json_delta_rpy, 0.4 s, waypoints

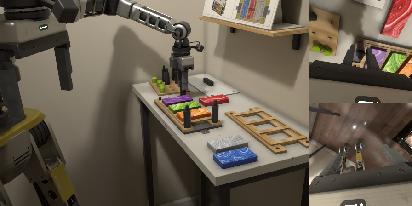R 348 -205 295, 0 0 -100, 0 -100 0, 110. L 343 550 60, 1 1 -100, 64 -77 0, 30. Base. Camera 701 -591 465, -36 86 -37, 93 37 -5

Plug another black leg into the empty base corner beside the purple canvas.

{"right": {"position": {"x": 0.2, "y": 0.8, "z": 0.2}}, "left": {"position": {"x": -0.9, "y": 1.8, "z": 42.5}, "rotation": {"roll": -0.3, "pitch": 0.1, "yaw": 0.4}}}
